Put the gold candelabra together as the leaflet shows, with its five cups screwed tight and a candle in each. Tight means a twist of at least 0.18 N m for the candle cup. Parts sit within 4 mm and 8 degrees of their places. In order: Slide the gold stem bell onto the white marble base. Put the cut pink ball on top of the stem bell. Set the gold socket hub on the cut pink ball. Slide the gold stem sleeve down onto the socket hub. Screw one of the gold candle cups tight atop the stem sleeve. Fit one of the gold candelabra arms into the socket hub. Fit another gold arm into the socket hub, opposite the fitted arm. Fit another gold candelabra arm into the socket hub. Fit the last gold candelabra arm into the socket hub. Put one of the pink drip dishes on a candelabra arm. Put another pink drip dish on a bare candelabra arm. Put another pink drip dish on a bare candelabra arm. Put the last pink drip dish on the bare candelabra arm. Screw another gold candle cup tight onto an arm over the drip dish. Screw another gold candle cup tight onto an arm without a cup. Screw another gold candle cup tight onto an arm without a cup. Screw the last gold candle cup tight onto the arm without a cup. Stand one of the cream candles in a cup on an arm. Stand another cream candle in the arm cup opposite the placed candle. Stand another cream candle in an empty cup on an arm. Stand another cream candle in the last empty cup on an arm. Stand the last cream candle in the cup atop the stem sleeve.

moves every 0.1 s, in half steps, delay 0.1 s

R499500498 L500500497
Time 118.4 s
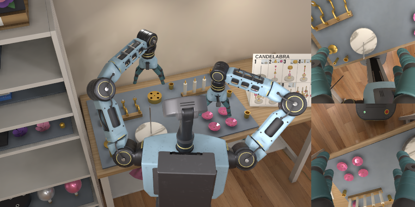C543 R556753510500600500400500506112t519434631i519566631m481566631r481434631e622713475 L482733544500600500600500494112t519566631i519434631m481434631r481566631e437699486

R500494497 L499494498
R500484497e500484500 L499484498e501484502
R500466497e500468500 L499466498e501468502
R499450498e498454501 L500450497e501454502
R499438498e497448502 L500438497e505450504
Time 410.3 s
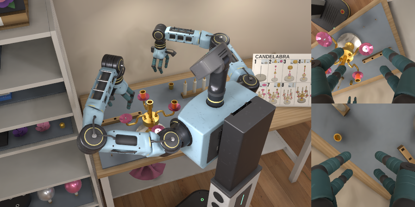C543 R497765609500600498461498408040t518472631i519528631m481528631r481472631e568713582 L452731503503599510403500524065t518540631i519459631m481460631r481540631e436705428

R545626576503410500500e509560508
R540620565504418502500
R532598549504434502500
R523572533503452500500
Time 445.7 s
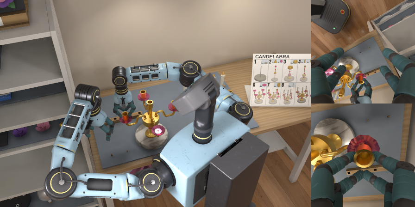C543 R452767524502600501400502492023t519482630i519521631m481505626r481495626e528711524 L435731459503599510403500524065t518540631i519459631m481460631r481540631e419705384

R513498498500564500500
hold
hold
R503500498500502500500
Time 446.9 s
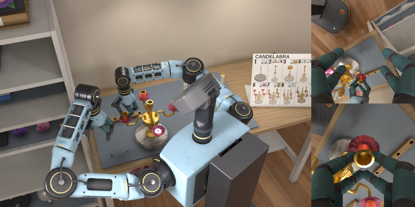C543 R455767523502600501422501562023t518482630i519521631m481505626r481495626e531708526 L435731459503599510403500524065t518540631i519459631m481460631r481540631e419705384

R506500495
hold
hold
hold
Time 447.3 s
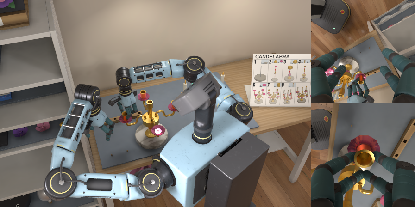C543 R456767522502600501442500581023t518482630i519521631m481505626r481495626e532707526 L435731459503599510403500524065t518540631i519459631m481460631r481540631e419705384

R505500496500524500500
R507498492500550500500
R507498490500566500500
R507500490500566500500e498490494
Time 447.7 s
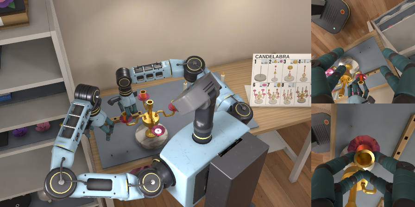C543 R456767522502600501452500588023t518482630i519521631m481505626r481495626e532706526 L435731459503599510403500524065t518540631i519459631m481460631r481540631e419705384

R506500491500546500500
hold
R504500499500508500500
hold
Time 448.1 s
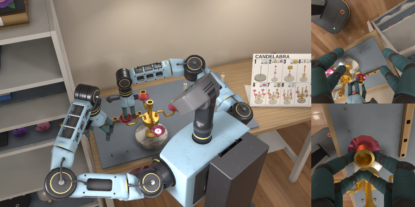C543 R457767520502600501481499598023t518482630i519521631m481505626r481495626e532705525 L434731459503599510403501524065t518540631i519459631m481460631r481540631e419705384

R504500499
hold
Rt501518492i499470486m500483490r500517490
Rt500506498i500489497m500494497r500506497
R504500499500502500500t500499500i500501500m500501500r500499500
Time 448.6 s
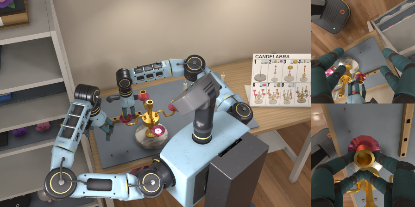C543 R457767520502600501481499598023t518482630i519521631m481505626r481495627e532705525 L434731459503599510403500524065t518540631i519459631m481460631r481540631e419705384

Rt500497500i500503500m500503500r500497500
R503496500t500495500i500505500m500505500r500495500
R503480500500500500500t501490500i500509499m500515502r500484502
R503460500i500507499m500517503r500483503
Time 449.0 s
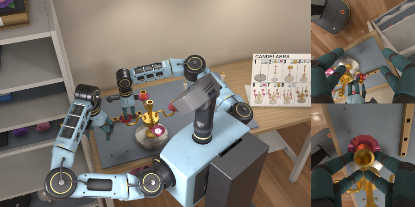C543 R457766520502600501482499598032t518478630i519526631m481509627r481491627e532705525 L435731459503599510403500524065t518540631i519459631m481460631r481540631e419705384

R503434500500498500500t501496500i500501500m500515503r500485503
R506416501500496500500m500509502r500491502
R520420510500492500500m500505501r500495501
R541438524500488500500m500503501r500497501
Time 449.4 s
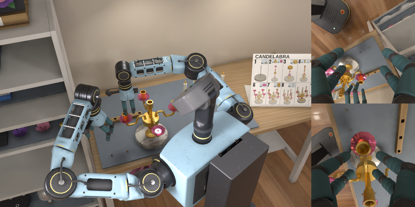C543 R457755520502600501480499598041t519472631i519529631m481525630r481475630e533701524 L435731459503599510403500524065t518540631i519459631m481460631r481540631e419705384

R574460547500478500500e568480534
R604476567500466500500e596486547
R625486578500454500500r500499500e616498553
R633492582499446498500e623510550
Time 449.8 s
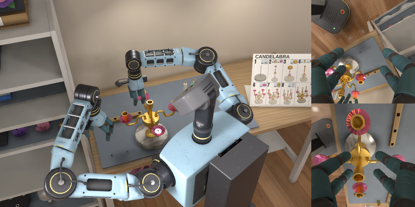C543 R470748529501600502465499594040t519472631i519528631m481527631r481473631e544697529 L434731459503599510403501524065t518540631i519459631m481460631r481540631e419705384

R634496584499444498500e626518540
R635498586499442498500e623524530
R635500586499442498500e620530519
R635500586499442498500e613534510
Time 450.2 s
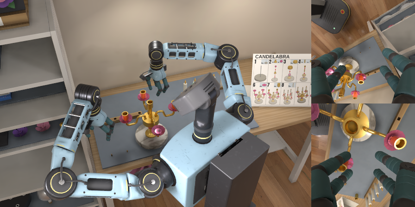C543 R494747545500600502435499576040t519472631i519528631m481528631r481472631e567700537 L435731459503599510403501524065t518540631i519459631m481460631r481540631e419705384

R635504586500442497500e604536501
R634508584500442497500e598538493
R633516585500442497500e592540488
R633524585500442497500e583542484
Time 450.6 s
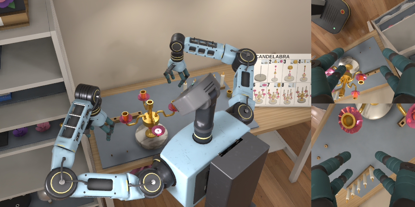C543 R518748560499600501413499548040t519472631i519528631m481528631r481472631e588706538 L435731459503599510403501524065t518540631i519459631m481460631r481540631e419705384

R631534584500442497500e574540482
R630542582500442497500
R626550580500442497500
R625558578500442497500
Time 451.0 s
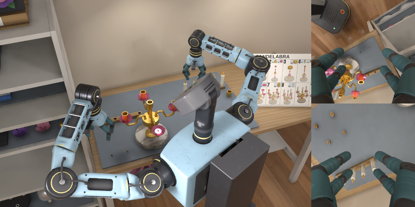C543 R541754575499600501401499515040t519472631i519528631m481528631r481472631e603714534 L435731459503599510403500524065t518540631i519459631m481460631r481540631e419705384

R622564578500442497500
R621572576500440497500
R618578573502440499500
R614582571502442499500
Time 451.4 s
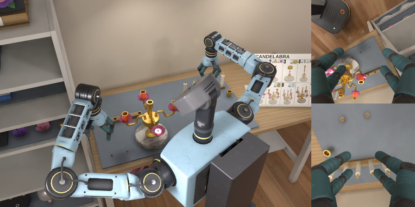C543 R562765589499600499402499478040t519472631i519528631m481528631r481472631e610720531 L435731459503599510403500524065t518540631i519459631m481460631r481540631e419705384

R610588569503442498500
R606592567503442498500
R600592562503444498500e477510515
R591586557503450498500e466508521
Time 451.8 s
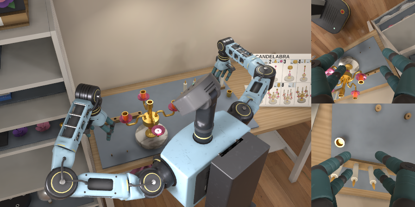C543 R581781602499600499416498445040t519472631i519528631m481528631r481472631e611724531 L435731459503599510403500524065t518540631i519459631m481460631r481540631e419705384

R571568544503460498500
R551550531503472498500
R529528515503484498500
R512512506503492498500
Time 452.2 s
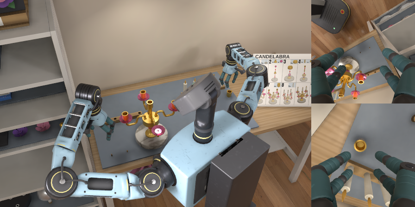C543 R593793609499600499431499428040t519472631i519528631m481528631r481472631e605725534 L435731459503599510403500524065t518540631i519459631m481460631r481540631e419705384

hold
hold
hold
hold
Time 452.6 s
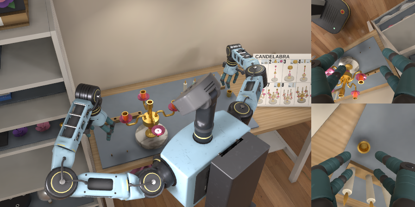C543 R594794610500600500433500426040t519472631i519528631m481528631r481472631e604726535 L435731459503599510403500524065t518540631i519459631m481460631r481540631e419705384

hold
hold
R496496495
hold
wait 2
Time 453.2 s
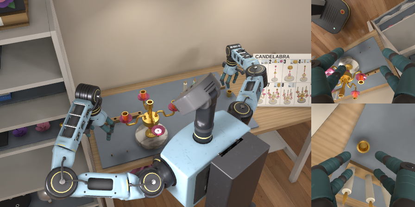C543 R594794610500600500433500426040t519472631i519528631m481528631r481472631e604726535 L435731459503599510403500524065t518540631i519459631m481460631r481540631e419705384

R499516498
R497538500
R496562501
R497572500
R499566498500500500500
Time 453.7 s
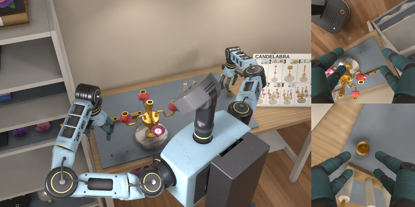C543 R593800610500600500433500426040t519472631i519528631m481528631r481472631e602728536 L435731459503599510403500524065t518540631i519459631m481460631r481540631e419705384

R500552497
R500530497
hold
hold
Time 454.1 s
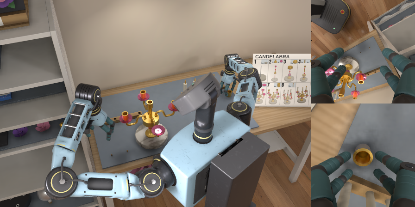C543 R593810610500600500433500426040t519472631i519528631m481528631r481472631e598732537 L435731459503599510403500524065t518540631i519459631m481460631r481540631e419705384

hold
Rt500505500i500494500m500494500r500506500
Rt500511500i500488500m500488500r500512500
Rt500511500i500488500m500488500
Rt500502500i500496499m500496499r500503499
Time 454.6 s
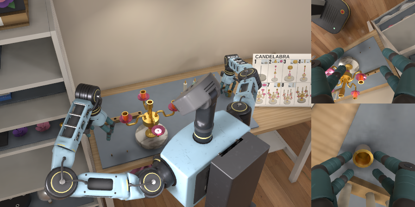C543 R593811610500600500433500426031t519476631i519524631m481523631r481476631e598733537 L435731459503599510403500524065t518540631i519459631m481460631r481540631e419705384

Rt500510496i500482493m500485494r500515494
Rt500520491i500468483m500473485r500527485
R500494497t500525488i500462478m500468480r500533480
R498478494m500478485r500522485
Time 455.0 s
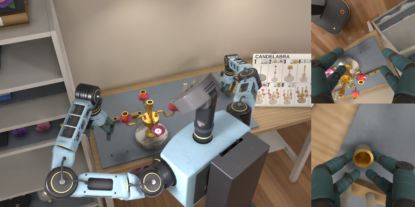C543 R593811610500600500433500426024t519480630i519520631m481507626r481492626e598733537 L435731459503599510403500524065t518540631i519459631m481460631r481540631e419705384

R494454489500498500500t500526488i500460477m500478486r500522486
R479426473500492500500t500523490i500463480m500481489r500519489
R464402452500482500500t500517494i500471487m500488495r500512495
R447388430500466500500i500472487m500489495r500511495
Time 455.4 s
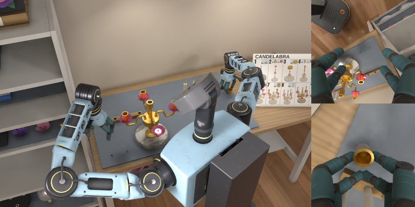C543 R592804609500600500434500425023t519481630i519520631m481505625r481495625e603729535 L435731459503599510403500524065t518540631i519459631m481460631r481540631e419705384

R437382417500452500500t500519493i500468484m500485492r500515492
R429384410500438500500t500522491i500464481m500482489r500519489
R425388408497430500500t500525489i500461478m500479486r500522486
R422394404497426500500t500526488i500460476m500477484r500523485
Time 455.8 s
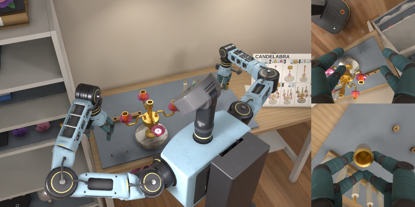C543 R581784596500600501456501410023t519481630i519520631m481505626r481494626e616726527 L435731459503599510403500524065t518540631i519459631m481460631r481540631e419705384

R420402398497426500500
R415414391497426500500
R410426385496424498500
R405442381496424498500
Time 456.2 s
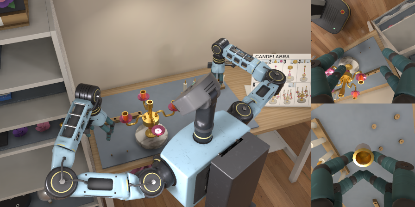C543 R567767579501600502499502400022t519481630i519520631m481505626r481495626e620725524 L435731459503599510403500524065t518540631i519459631m481460631r481540631e419705384

R401456377497424500500
R400472375497424500500e471476522
R399484373497424500500e461470527
R398492372497424500500e450460533
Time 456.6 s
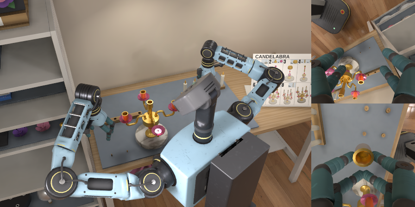C543 R550758558501600502544502410022t519481630i519520631m481505626r481495626e617723526 L435731459503599510403500524065t518540631i519459631m481460631r481540631e419705384

R399498371497426500500
R399498371497426500500
R399500371497424500500
R398500372497424500500e387446536
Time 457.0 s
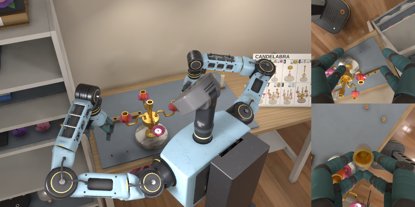C543 R532757536501600503579501439022t519481630i519520631m481505626r481495626e606715533 L435731459503599510403500524065t518540631i519459631m481460631r481540631e419705384

R396500370496424501500e373446528
R398500369496426501500e361448518
R399502371496426501500e352458507
R404506377498428501500e352468494
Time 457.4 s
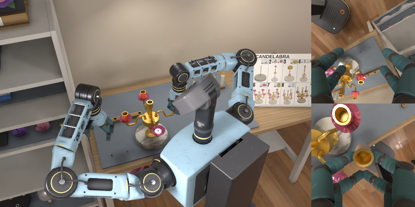C543 R513757513501600504598500481022t519481630i519520631m481505626r481495626e584706538 L435731459503599510403500524065t518540631i519459631m481460631r481540631e419705384

R411510387498434501500e362478484
R432518411497446502500
R454522437497460502500
R479518466
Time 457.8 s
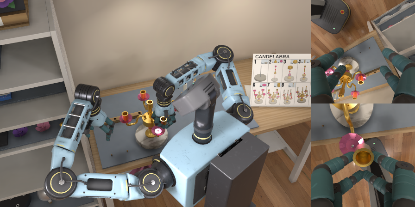C543 R497758494500600504598499521022t519481630i519520631m481505626r481495626e559700536 L434731459503599510403500524065t518540631i519459631m481460631r481540631e419705384

hold
R499502496498498501500t500523490i500463479m500480487r500520488
Rt500517494i500471486m500488493r500512494
Rt500511497i500479492m500496498r500504498
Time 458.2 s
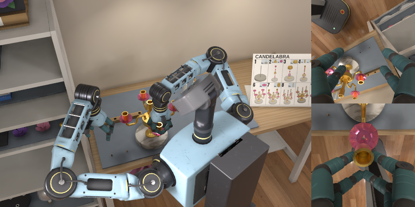C543 R494761489499600503595500530022t519481630i519520631m481505626r481495626e554701535 L435731459503599510403500524065t518540631i519459631m481460631r481540631e419705384

Rr500504498
hold
R506500501t500513496i500480492
hold
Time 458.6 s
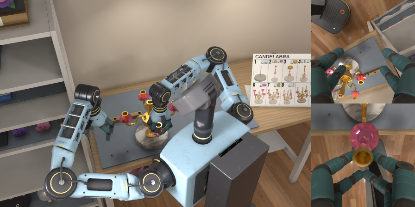C543 R494761489499600503595500531024t519480630i519520631m481506627r481494627e554701535 L435731459503599510403500524065t518540631i519459631m481460631r481540631e419705384

hold
hold
hold
R502500503
R502502506
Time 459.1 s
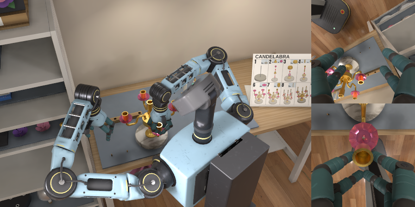C543 R494761490499600503595500530024t519480630i519520631m481506627r481494627e555702535 L435731459503599510403500524065t518540631i519459631m481460631r481540631e419705384

R500504510
R500504510
R500504513499500498500
R500504513
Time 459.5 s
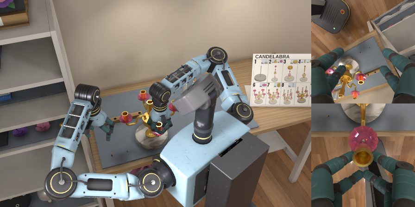C543 R494762491499600502595500531024t519480630i519520631m481506627r481494627e555702536 L435731459503599510403500524065t518540631i519459631m481460631r481540631e419705384

R501506512
R500506510
R500506507
R499508506
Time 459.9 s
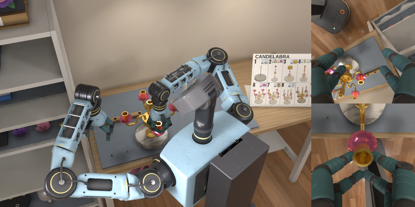C543 R493763493500600502595500530024t519480630i519520631m481506627r481494627e556703536 L435731459503599510403500524065t518540631i519459631m481460631r481540631e419705384

R502510503
R503512500
R503512500
R503514500
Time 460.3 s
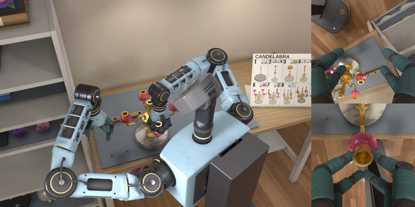C543 R493765494500600502595500530024t519480630i519520631m481506627r481494627e556704537 L435731459503599510403500524065t518540631i519459631m481460631r481540631e419705384

R503510500
hold
hold
R499502498500522500500e495492496
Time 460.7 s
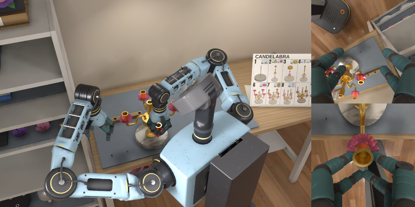C543 R493766494500600502595500530024t519480630i519520631m481506627r481494627e556705537 L435731459503599510403500524065t518540631i519459631m481460631r481540631e419705384

R493502498500548500500
R486500498498584501500t500514495i500478491m500493496r500507496
R483500501500612503500t500513496i500479492m500495497r500505497e487484490
R481500505498630504500t500515495i500476490m500491496r500509496e490478487
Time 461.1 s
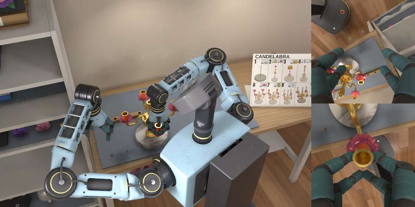C543 R491766494500600502600500497024t519480630i519520631m481506626r481494626e554704536 L435731459503599510403500524065t518540631i519459631m481460631r481540631e419705384

R482500509498636504500t500518493i500472487m500488493r500512493e489478486
R482500513498638504500t500521492i500468484m500484491r500516491e494480489
R486500518500636503500t500523490i500465481m500481488r500519488e497480490
R490500520500636503500t500525489i500462478m500478486r500521486e501480492
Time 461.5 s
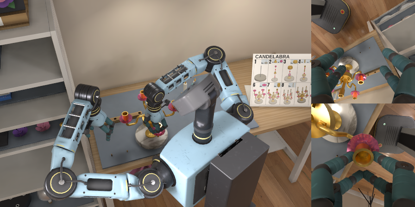C543 R487766496499600501564501423023t518481630i519520631m481505626r481494626e553700534 L435731459503599510403500524065t518540631i519459631m481460631r481540631e419705384

R496500521498638504500t500526488i500460477m500477485r500523485e507480492
R501500522498638504500i500461476e511480494
R505500524498638504500e515478493
R511498522500636503500e517478492
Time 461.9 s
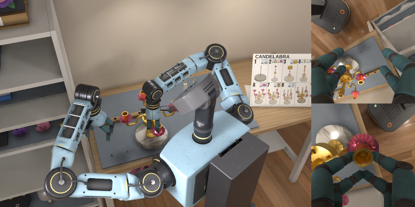C543 R486766500499600501485501401022t518481630i519519631m481505626r481495626e554696533 L435731459503599510403500524065t518540631i519459631m481460631r481540631e419705384

R515498519500636503500e518476491
R519500515500636503500e520476490
R521500511500638503500e519472488
R525500506500638503500e519470485
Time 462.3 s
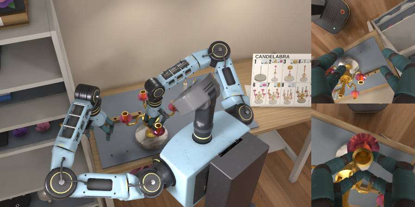C543 R489766503499600502416500446022t518481630i519519631m481505626r481495626e557692531 L435731459503599510403501524065t518540631i519459631m481460631r481540631e419705384

R525500503500638503500e519468483
R526500498500636503500e517468479
R525500493500636503500e515466476
R524500489500636503500e508462471
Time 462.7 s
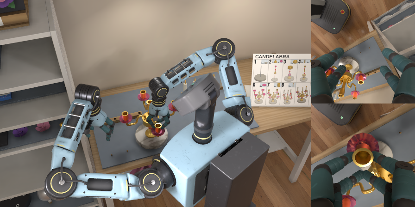C543 R493766504499600503404498528022t518481630i519519631m481505626r481495626e561686528 L435731459503599510403500524065t518540631i519459631m481460631r481540631e419705384

R521500484500638503500e503460468
R518500481500638503500e498462464
R513502478500636503500e496476475
R507502477498636504500e491484482
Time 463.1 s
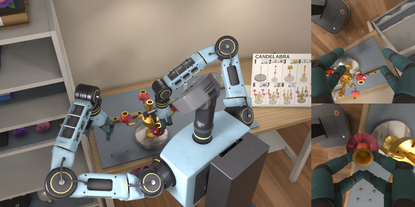C543 R496766501499600503458497591022t518481630i519519631m481505626r481495626e562679522 L435731459503599510403500524065t518540631i519459631m481460631r481540631e419705384

R505500476498636504500e488488484
R500500477498638504500e483478471
R495502476497638502500e477470457
R490502480498638501500e473466445
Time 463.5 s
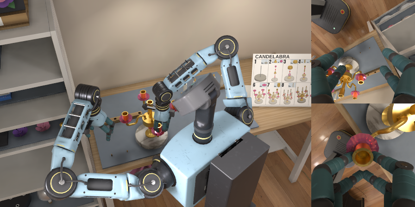C543 R496767497499600503540498592022t518481630i519519631m481505626r481495626e561675518 L435731459503599510403500524065t518540631i519459631m481460631r481540631e419705384

R486500485500630503500e471466439
R491500492500590503500e479476453
R495500496
Rt501524489i499464479m500480487r500520487
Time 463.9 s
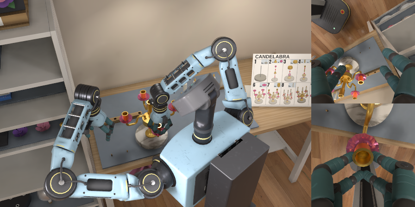C543 R494767494500600503589499545022t518481630i519519631m481505626r481495626e556669508 L434731459503599510403500524065t518540631i519459631m481460631r481540631e419705384

R503500500500502500500t501521491i499467483m500483490r500516490
Rt501522491i499466482m500482489r500518489
Rt500525489i499463478m500479486r500521486
Rt500520492i499469484m500482489r500518489
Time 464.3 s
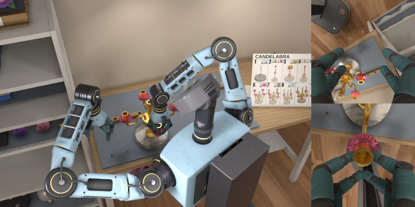C543 R494767494500600502591499543022t519481630i519519631m481505626r481495626e556669507 L435731459503599510403500524065t518540631i519459631m481460631r481540631e419705384

R504502502500498500500t500507498i500489496m500494497r500506497
R504500502500494500500t500499500i500501500m500501500r500499500
R504500502500490500500t500497500i500503500m500503500r500497500
R504500502500482500500t500495500i500505500m500505500r500495500
R507500502500470500500t500494500i500505500m500513502r500488502
